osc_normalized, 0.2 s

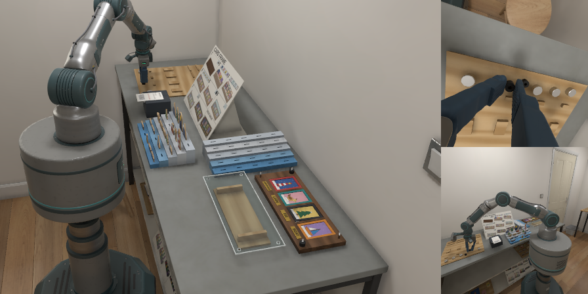R 249 699 52, -2 19 -98, -10 98 19, 17. Base. Camera 298 -1470 974, 13 84 -52, 99 -14 3

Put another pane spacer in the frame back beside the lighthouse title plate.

[0.007, -0.014, 0.033, 0.000, 0.000, 0.000, 0.71, 0.000, 0.000, 0.000]
